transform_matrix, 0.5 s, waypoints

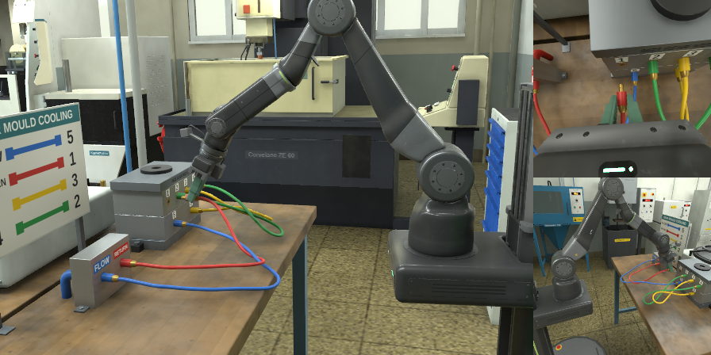R 676 -98 146, 44 -4 -89, -11 -99 -1, 17. Base. Camera 278 1255 527, 14 -96 -23, -99 -14 -3
matrix: 0.889 -0.111 0.445 0.676 -0.103 -0.994 -0.041 -0.098 0.447 -0.009 -0.895 0.146; gripper: 0.017
base: 0.000 0.000 0.000

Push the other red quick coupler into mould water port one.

matrix: 0.892 -0.116 0.437 0.701 -0.104 -0.993 -0.051 -0.106 0.440 0.000 -0.898 0.132; gripper: 0.000
